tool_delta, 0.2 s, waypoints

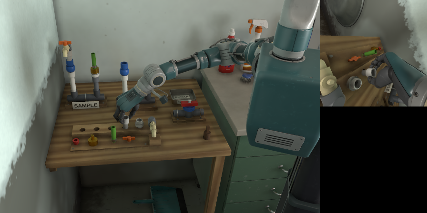R -120 722 1025, -21 94 27, -79 0 -61, 23, tips 15 26 124, 24 64 125, 7 65 125, -10 40 60, -21 40 54. Base. Camera 793, 2 54 84, 100 -3 0

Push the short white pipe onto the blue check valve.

R491500477500500500485t502520494i498491497m499490496r500501498l500500499 B500500500
